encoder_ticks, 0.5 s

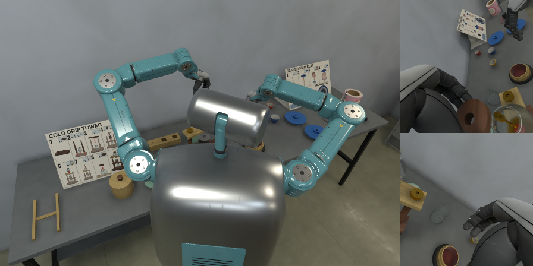R joints 115 44 -89 115 78 -78 58, 483 -140 422, 0 -2 -100, 97 25 -1, 75, tips 15 2 124, 21 91 126, 4 91 125. L joints 132 35 -101 100 99 -65 37, 497 93 494, 1 1 -100, -87 49 0, 51, tips 14 -11 125, 21 -77 125, 4 -78 125. Torso joints 353. Base. Camera -472 20 1104, 75 6 -65, 9 -100 2
3362,2552,1032,3352,2939,1163,2708,75,15,2,124,21,91,126,4,91,125,3552,2449,899,3183,3179,1303,2471,51,14,-11,125,21,-77,125,4,-78,125,353,0,0,2048

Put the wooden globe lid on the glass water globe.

3361,2554,1032,3353,2938,1164,2708,74,15,2,124,21,92,125,4,91,125,3539,2418,874,3214,3142,1345,2531,36,15,-24,123,21,-69,124,4,-73,124,353,0,0,2048
